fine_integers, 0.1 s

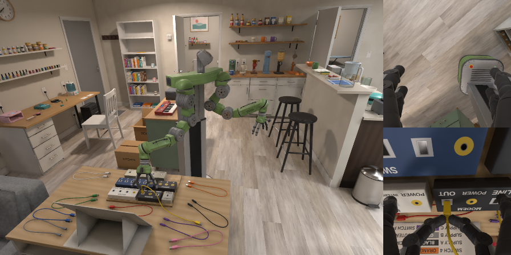R 270 -695 858, 31 -33 -89, 73 68 0, 126, tips 18 -84 143, 18 82 143, -18 9 145, -18 -9 145. L 361 387 941, 0 0 -100, 0 -100 0, 126, tips 18 74 147, 18 -74 147, -18 -74 147, -18 74 147. Base. Camera 1320 -1074 1775, -72 54 -43, 61 79 -4
27031,-69510,85840,10716,24714,-2593,12610,1842,-8386,14266,1842,8242,14286,-1842,865,14472,-1842,-894,14479,36126,38723,94119,31396,-10,-9,12610,1842,7401,14657,1842,-7409,14653,-1842,-7409,14653,-1842,7408,14653,0,0,0

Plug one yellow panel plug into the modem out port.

26942,-69355,84279,10810,24881,-2456,12610,1842,-8382,14269,1842,8275,14269,-1842,-883,13570,-1842,832,13654,36172,38596,94179,31415,-23,-10,12610,1842,7401,14657,1842,-7409,14653,-1842,-7409,14653,-1842,7408,14653,-1,7,1
